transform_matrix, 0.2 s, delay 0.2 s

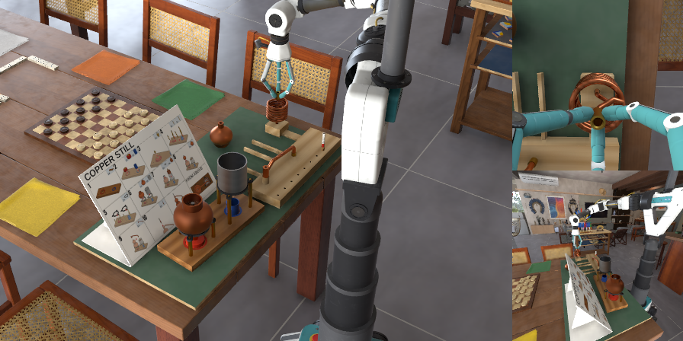R 383 -618 165, 0 0 -100, -73 -69 0, 10, tips 0 -11 199, 10 6 199, -9 6 199. Base. Camera -121 1396 1496, 22 -75 -63, -96 -28 0
matrix: 0.686 -0.727 0.000 0.383 -0.727 -0.686 0.000 -0.618 0.000 0.000 -1.000 0.165; gripper: 0.010; thumb: 0.000 -0.011 0.199; index: 0.010 0.006 0.199; middle: -0.009 0.006 0.199
base: 0.000 0.000 0.000

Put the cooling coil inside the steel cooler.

matrix: 0.686 -0.728 -0.007 0.384 -0.728 -0.686 -0.001 -0.583 -0.004 0.005 -1.000 0.252; gripper: 0.000; thumb: 0.000 0.000 0.194; index: -0.005 -0.003 0.192; middle: 0.005 -0.003 0.192
